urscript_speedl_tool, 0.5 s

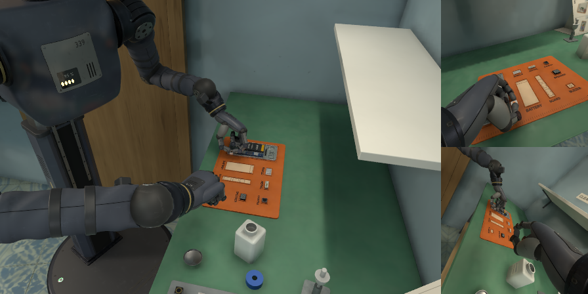R -22 551 506, 25 94 25, 48 -34 81, 0, tips 33 78 95, 29 109 122, 6 40 64, -10 38 59, -22 38 54. L 46 648 806, -5 88 -47, -98 4 20, 0, tips 17 -34 106, 19 -55 108, 7 -43 69, -10 -41 61, -22 -40 55. Camera 670, 1 61 79, 100 -1 0

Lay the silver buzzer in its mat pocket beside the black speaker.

speedl(in_tool([0.000, 0.000, 0.000, 0.00, 0.00, 0.00]), a=5) # right
rq_move(255) # right
set_thumb([0.000, 0.000, 0.000]) # right
set_index([0.000, 0.000, 0.000]) # right
set_middle([0.000, 0.000, 0.000]) # right
set_ring([0.000, 0.000, 0.000]) # right
set_little([0.000, 0.000, 0.000]) # right
speedl(in_tool([0.195, -0.001, 0.111, 0.00, 0.00, 0.00]), a=5) # left
rq_move(255) # left
set_thumb([0.000, 0.000, 0.000]) # left
set_index([0.000, 0.000, 0.000]) # left
set_middle([0.000, 0.000, 0.000]) # left
set_ring([0.000, 0.000, 0.000]) # left
set_little([0.000, 0.000, 0.000]) # left
